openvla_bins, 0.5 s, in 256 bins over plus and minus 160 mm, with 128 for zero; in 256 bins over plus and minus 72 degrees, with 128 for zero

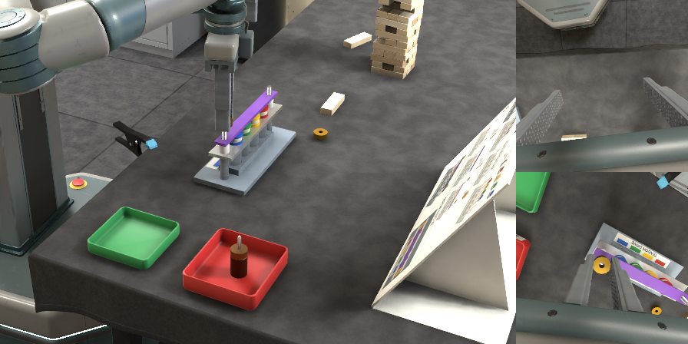R -57 -90 1449, -3 84 54, 9 -54 84, 25. L 9 -358 1830, -3 84 54, 34 -51 79, 128. Camera 843, 2 -84 -54

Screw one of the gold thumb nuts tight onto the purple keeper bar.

127 135 132 127 146 139 2 128 128 128 128 128 128 255
